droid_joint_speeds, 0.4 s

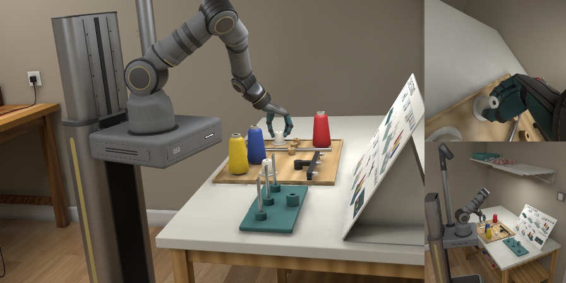R joints -20 51 52 121 -116 49 117, 262 388 802, 0 0 -100, 80 59 0, 26, tips 13 18 105, 18 56 105, 3 55 106. Torso joints 538. Base. Camera 1057 -1073 1246, -57 78 -26, 82 57 -9

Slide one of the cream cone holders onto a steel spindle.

[0.07, -0.10, 0.05, 0.05, 0.08, -0.04, -0.06, 0.90, 0.003, 0.039, -0.012, -0.002, -0.025, -0.010, 0.001, -0.014, -0.005, 0.000, 0.000, 0.000, 0.000]
